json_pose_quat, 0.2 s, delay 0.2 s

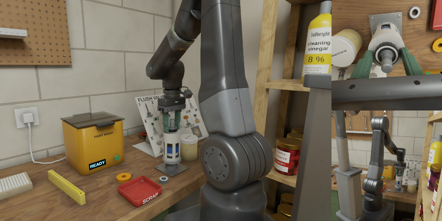R 436 -27 177, 0 0 -100, -32 95 0, 51. Base. Camera -262 316 417, 89 -40 -21, -41 -91 0
{"arm": {"position": [0.436, -0.027, 0.177], "rotation": [0.000, 0.164, -0.986, -0.002], "gripper": 0.051}, "base": [0.000, 0.000, 0.000]}

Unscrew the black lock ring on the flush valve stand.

{"arm": {"position": [0.435, -0.027, 0.176], "gripper": 0.032}}
